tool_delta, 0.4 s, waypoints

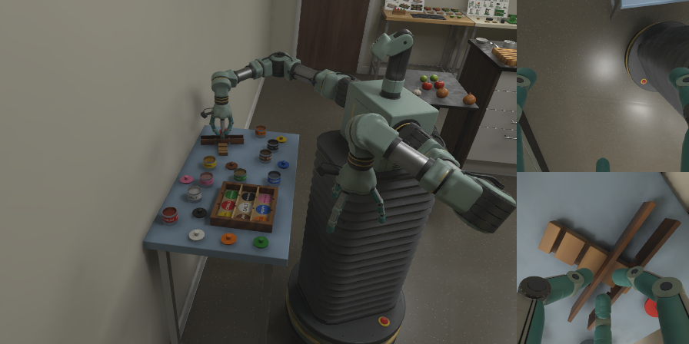R -127 844 1521, 1 100 -1, -14 1 99, 25, tips 0 -21 147, 18 10 146, -18 10 146. L 259 643 764, 0 100 0, -29 0 96, 142, tips 0 82 147, 71 -41 147, -71 -41 147. Base. Camera 908, 2 57 82, 100 -4 0

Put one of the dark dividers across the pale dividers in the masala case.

R499503530499500504501t500500500i499500500m500500500 L500500500
